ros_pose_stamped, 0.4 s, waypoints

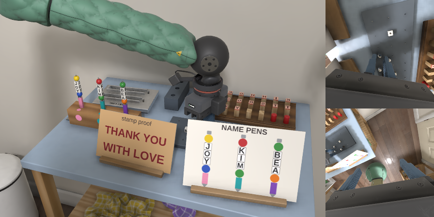R 718 -256 327, 0 0 -100, 0 -100 0, 110. L 773 91 48, 0 0 -100, 98 -20 0, 20. Camera 154 -184 553, 71 46 -54, 52 -85 -3
right_pose: {position: {x: 0.7175, y: -0.2564, z: 0.3274}, orientation: {x: 1.000, y: 0.000, z: -0.001, w: 0.000}}
right_gripper: {position: 0.1100}
left_pose: {position: {x: 0.7726, y: 0.0913, z: 0.0484}, orientation: {x: -0.775, y: -0.631, z: 0.000, w: 0.002}}
left_gripper: {position: 0.0202}

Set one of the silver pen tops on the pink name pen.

right_pose: {position: {x: 0.7178, y: -0.2568, z: 0.3271}, orientation: {x: 1.000, y: 0.000, z: -0.001, w: 0.001}}
left_pose: {position: {x: 0.7727, y: 0.0926, z: 0.0287}, orientation: {x: -0.775, y: -0.631, z: 0.000, w: 0.002}}
